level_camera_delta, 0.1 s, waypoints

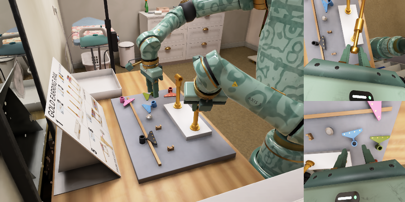R -5 451 837, 6 100 3, -45 0 89, 44. L 140 372 587, 4 82 57, 100 0 -7, 24. Base. Camera 1387, -1 51 86, 100 2 0

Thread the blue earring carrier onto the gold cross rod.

R501500501500500501500 L500500500500499500490 B500500500
